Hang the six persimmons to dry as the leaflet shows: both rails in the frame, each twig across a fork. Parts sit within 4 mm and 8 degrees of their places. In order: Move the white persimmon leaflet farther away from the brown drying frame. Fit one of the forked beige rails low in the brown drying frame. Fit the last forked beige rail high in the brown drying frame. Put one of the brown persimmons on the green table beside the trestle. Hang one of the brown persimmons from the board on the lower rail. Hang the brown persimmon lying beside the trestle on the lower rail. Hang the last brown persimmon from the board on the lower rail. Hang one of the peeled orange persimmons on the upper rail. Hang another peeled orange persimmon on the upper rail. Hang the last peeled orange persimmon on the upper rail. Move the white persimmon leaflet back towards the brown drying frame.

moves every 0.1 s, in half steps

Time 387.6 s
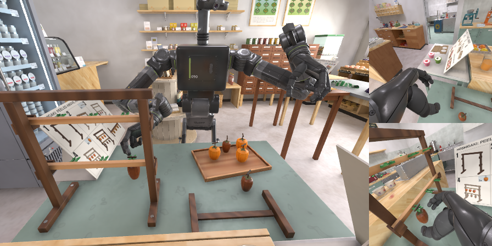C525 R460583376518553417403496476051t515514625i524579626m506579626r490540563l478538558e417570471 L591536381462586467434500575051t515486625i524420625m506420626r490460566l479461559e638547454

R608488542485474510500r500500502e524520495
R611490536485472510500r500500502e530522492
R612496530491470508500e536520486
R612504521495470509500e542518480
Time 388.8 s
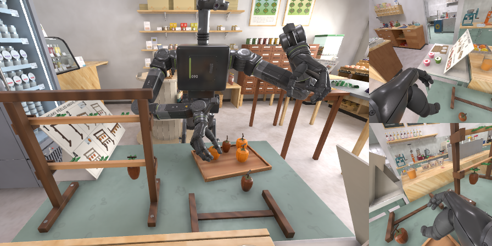C525 R529592379554563445435491425051t515514625i524579626m506579626r490540566l478539559e447574454 L591536381462586467434500575051t515486625i524420625m506420626r490460566l479461559e638547454

R586532467523476504500e563478463
R567526476519482504500e554480471
R538514487511488502500
R511504497504496500500
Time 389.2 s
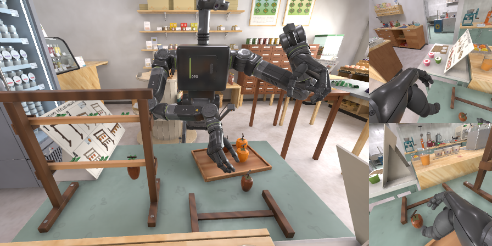C525 R544598375559571461446499416051t515514625i524579626m506579626r490540566l478539559e458571449 L591536381462586467434500575051t515486625i524420625m506420626r490460566l479461559e638547454

hold
hold
hold
R516520488500502500500
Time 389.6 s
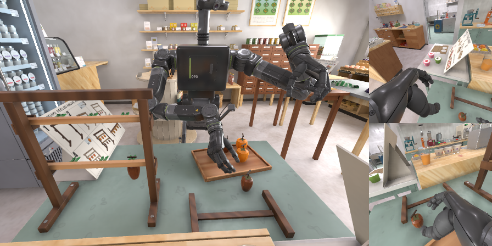C525 R544598375559571461446500416051t515514625i524579626m506579626r490540566l478539559e458571448 L591536381462586467434500575051t515486625i524420625m506420626r490460566l479461559e638547454

R534540478500504500500
R542550476
R538544478
R530536480e543490493
